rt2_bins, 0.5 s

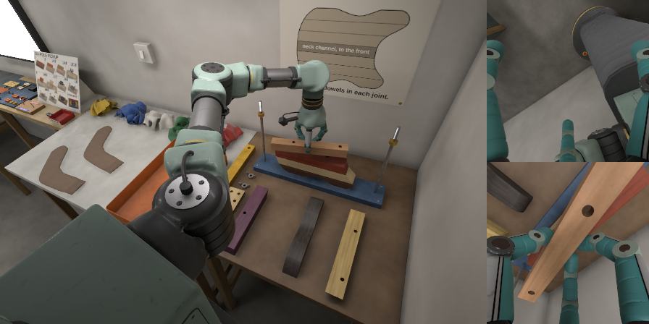R 116 -734 186, 0 1 -100, 36 -93 -1, 25, tips 0 -28 147, 12 12 143, -12 12 143. L 340 176 532, 0 0 -100, 0 -100 0, 142, tips 0 82 147, 71 -41 147, -71 -41 147. Base. Camera -165 -105 787, 49 -52 -70, -80 -59 -11

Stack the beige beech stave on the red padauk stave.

0 131 107 119 129 128 96 236 128 128 128 128 128 128 128 128 128 128 128 128 128 128 128 0 128 128 128 128 128 128 128 128 128 128 128 128
